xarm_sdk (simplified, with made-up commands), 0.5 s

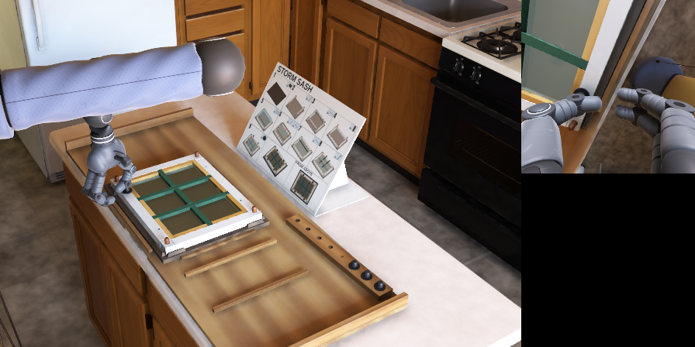R 513 -6 54, 6 2 -100, -95 -30 -6, 21, tips 0 -21 155, 15 22 160, -15 22 160. Base. Camera -60 -1521 1150, 48 69 -54, 82 -57 1
arm.set_servo_cartesian([513.0, -5.8, 54.3, -176.4, 0.0, -72.5])
arm.set_gripper_position(117)
arm.move_thumb(0.0, -21.1, 155.3)
arm.move_index(15.2, 22.4, 160.3)
arm.move_middle(-15.2, 22.2, 160.2)
base.move(0.0, 0.0, 0.0)

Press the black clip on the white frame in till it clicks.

arm.set_servo_cartesian([519.8, -17.6, 65.7, -179.7, -0.2, -72.5])
arm.set_gripper_position(163)
arm.move_thumb(0.0, -29.4, 164.1)
arm.move_index(15.2, 22.1, 160.2)
arm.move_middle(-15.2, 21.9, 160.1)
base.move(0.1, 0.0, 0.0)
